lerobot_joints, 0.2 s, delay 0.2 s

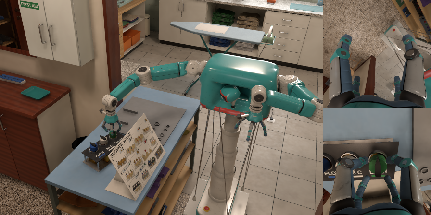R joints 28 76 -36 59 85 -77 -133, 403 -666 139, 1 1 -100, -47 88 1, 53, tips 0 -33 123, 34 0 123, 0 33 123, -33 0 123. L joints 87 49 -59 110 -79 101 -10, 396 140 390, 0 0 -100, 0 -100 0, 126, tips 0 73 123, 73 0 123, 0 -73 123, -73 0 123. Torso joints 563. Base. Camera 1730 189 1348, -77 -31 -55, -38 92 2
{"right_j1.pos": 28.3, "right_j2.pos": 75.5, "right_j3.pos": -35.8, "right_j4.pos": 59.5, "right_j5.pos": 85.4, "right_j6.pos": -76.9, "right_j7.pos": -132.6, "right_grip.pos": 42, "right_thumb_x.pos": 0.0, "right_thumb_y.pos": -33.2, "right_thumb_z.pos": 123.1, "right_index_x.pos": 33.8, "right_index_y.pos": 0.0, "right_index_z.pos": 122.8, "right_middle_x.pos": 0.0, "right_middle_y.pos": 33.2, "right_middle_z.pos": 123.1, "right_ring_x.pos": -33.3, "right_ring_y.pos": 0.0, "right_ring_z.pos": 122.7, "left_j1.pos": 87.3, "left_j2.pos": 48.9, "left_j3.pos": -59.3, "left_j4.pos": 109.6, "left_j5.pos": -78.7, "left_j6.pos": 101.4, "left_j7.pos": -9.7, "left_grip.pos": 100, "left_thumb_x.pos": 0.0, "left_thumb_y.pos": 72.7, "left_thumb_z.pos": 123.1, "left_index_x.pos": 72.8, "left_index_y.pos": 0.0, "left_index_z.pos": 123.1, "left_middle_x.pos": 0.0, "left_middle_y.pos": -72.8, "left_middle_z.pos": 123.1, "left_ring_x.pos": -72.7, "left_ring_y.pos": 0.0, "left_ring_z.pos": 123.1, "t1.pos": 562.7, "forward.pos": 0.0, "left.pos": 0.0, "turn_left.pos": 0.0}

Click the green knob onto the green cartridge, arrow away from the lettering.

{"right_j1.pos": 16.0, "right_j2.pos": 91.5, "right_j3.pos": -28.3, "right_j4.pos": 76.4, "right_j5.pos": 96.0, "right_j6.pos": -77.3, "right_j7.pos": -128.3, "right_grip.pos": 63, "right_thumb_x.pos": 0.0, "right_thumb_y.pos": -46.2, "right_thumb_z.pos": 123.1, "right_index_x.pos": 45.8, "right_index_y.pos": 0.0, "right_index_z.pos": 122.8, "right_middle_x.pos": 0.0, "right_middle_y.pos": 46.1, "right_middle_z.pos": 123.1, "right_ring_x.pos": -46.3, "right_ring_y.pos": 0.0, "right_ring_z.pos": 122.7, "left_j1.pos": 87.3, "left_j2.pos": 49.0, "left_j3.pos": -59.3, "left_j4.pos": 109.7, "left_j5.pos": -78.7, "left_j6.pos": 101.4, "left_j7.pos": -9.7, "left_grip.pos": 100, "left_thumb_x.pos": 0.0, "left_thumb_y.pos": 72.7, "left_thumb_z.pos": 123.1, "left_index_x.pos": 72.8, "left_index_y.pos": 0.0, "left_index_z.pos": 123.1, "left_middle_x.pos": 0.0, "left_middle_y.pos": -72.8, "left_middle_z.pos": 123.1, "left_ring_x.pos": -72.8, "left_ring_y.pos": 0.0, "left_ring_z.pos": 123.1, "t1.pos": 562.7, "forward.pos": 0.1, "left.pos": 0.0, "turn_left.pos": 0.0}
